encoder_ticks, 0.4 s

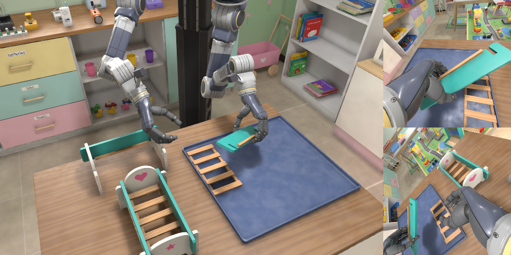R joints -7 55 -37 67 51 -65 73, 557 192 979, -28 84 -47, 89 6 -45, 34, tips 15 22 124, 21 72 126, 4 72 125, -13 72 122, -27 74 109. L joints -15 15 48 123 -14 -90 44, 428 391 913, 44 -18 -88, -26 -96 7, 56, tips 15 -10 125, 21 -80 125, 4 -81 125, -12 -80 122, -27 -79 109. Torso joints 555. Base. Camera 1225 517 1609, -71 -29 -64, -37 93 -1
1968,2673,1623,2805,2629,1312,2873,34,15,22,124,21,72,126,4,72,125,-13,72,122,-27,74,109,1876,2214,2590,3447,1892,1026,2552,56,15,-10,125,21,-80,125,4,-81,125,-12,-80,122,-27,-79,109,555,0,0,2048

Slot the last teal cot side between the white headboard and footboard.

1872,2686,1643,2775,2528,1330,3147,34,15,22,124,21,72,126,4,72,125,-13,72,122,-28,74,109,1761,2243,2546,3419,1780,1050,2827,41,15,-23,124,21,-75,125,4,-77,124,-13,-77,121,-27,-78,109,555,0,0,2048
